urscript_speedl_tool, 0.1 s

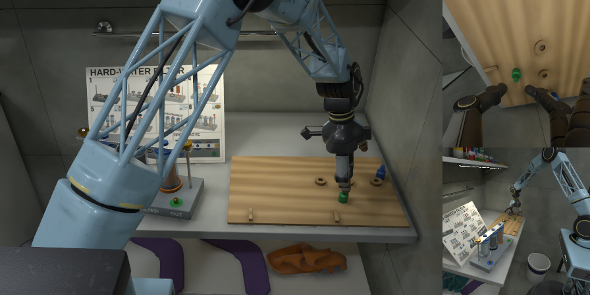R 308 691 825, 20 98 -8, 37 0 93, 35, tips 0 -30 176, 30 124 157, 0 28 178, -30 124 157. Base. Camera 780, -2 58 82, 100 3 0

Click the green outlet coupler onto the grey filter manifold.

speedl(in_tool([0.026, 0.001, 0.076, 0.00, 0.00, 0.00]), a=5)
rq_move(197)
set_thumb([0.000, 0.000, 0.000])
set_index([0.000, 0.000, 0.000])
set_middle([0.000, 0.000, 0.000])
set_ring([0.000, 0.000, 0.000])
set_base([0.000, 0.000, 0.00])
